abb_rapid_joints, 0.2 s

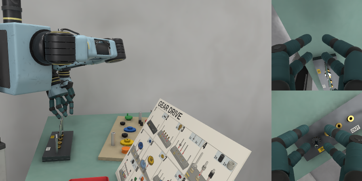R joints 91 5 -107 125 -92 97 107, 237 -43 134, 8 -37 -93, -97 -24 1, 24, tips 19 -20 131, 19 20 131, -19 20 131, -19 -20 131. L joints 99 42 -111 123 -93 74 21, 371 120 139, 1 0 -100, 52 -86 0, 16, tips 19 16 131, 19 -16 131, -19 -16 131, -19 17 131. Torso joints 732. Base. Camera -421 -839 424, 83 53 -17, 55 -84 3
T_ROB_R: MoveAbsJ [90.8,4.7,-106.5,124.7,-92.2,96.9,106.9], vmax, fine, tool0;
T_ROB_R: g_MoveTo 24.5;
T_ROB_R: Set_thumb [18.8,-20.4,131.0];
T_ROB_R: Set_index [18.6,20.3,131.4];
T_ROB_R: Set_middle [-18.6,20.3,130.9];
T_ROB_R: Set_ring [-18.6,-19.9,131.1];
T_ROB_L: MoveAbsJ [99.1,42.0,-110.9,122.8,-92.7,74.0,21.1], vmax, fine, tool0;
T_ROB_L: g_MoveTo 16.4;
T_ROB_L: Set_thumb [18.6,16.4,131.1];
T_ROB_L: Set_index [18.6,-16.3,131.0];
T_ROB_L: Set_middle [-18.6,-15.9,130.9];
T_ROB_L: Set_ring [-18.6,16.7,131.0];
Set_torso [732.3];
Set_base [0.0,0.0,0.0];

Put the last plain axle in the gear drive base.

T_ROB_R: MoveAbsJ [90.9,5.0,-106.6,124.9,-92.3,96.8,106.8], vmax, fine, tool0;
T_ROB_R: g_MoveTo 24.1;
T_ROB_R: Set_index [18.6,20.4,131.3];
T_ROB_R: Set_middle [-18.6,20.4,130.9];
T_ROB_R: Set_ring [-18.6,-20.3,131.1];
T_ROB_L: MoveAbsJ [99.0,41.6,-110.8,122.5,-92.7,74.1,21.2], vmax, fine, tool0;
T_ROB_L: g_MoveTo 16.7;
T_ROB_L: Set_thumb [18.6,16.1,131.2];
T_ROB_L: Set_index [18.6,-16.0,130.9];
T_ROB_L: Set_middle [-18.6,-15.8,130.7];
T_ROB_L: Set_ring [-18.6,16.0,131.2];
Set_base [5.7,-6.1,-3.6];
